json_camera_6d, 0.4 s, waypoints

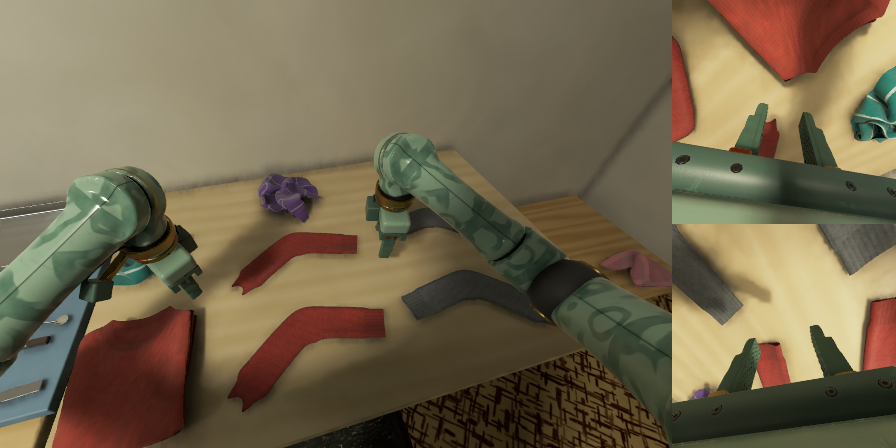R 98 31 602, -3 62 79, 0 79 -62, 58. L -261 103 502, -4 61 79, -78 -52 36, 37. Base. Head -15 45. Camera 1317, 0 -71 -71
{"right": {"position": [0.098, 0.031, 0.602], "rotation": [1.000, 0.021, 0.020, -0.004, 0.787, -0.617], "gripper": 0.058}, "left": {"position": [-0.261, 0.103, 0.502], "rotation": [-0.630, 0.597, -0.497, -0.776, -0.515, 0.364], "gripper": 0.037}, "base": [0.000, 0.000, 0.000], "head": [-0.260, 0.787]}

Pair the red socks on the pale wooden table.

{"right": {"position": [0.051, 0.021, 0.642], "rotation": [1.000, 0.021, 0.003, -0.014, 0.735, -0.678], "gripper": 0.042}, "left": {"position": [-0.214, 0.091, 0.557], "rotation": [-0.623, 0.570, -0.536, -0.782, -0.463, 0.416], "gripper": 0.037}, "base": [0.000, 0.000, 0.000], "head": [-0.251, 0.787]}
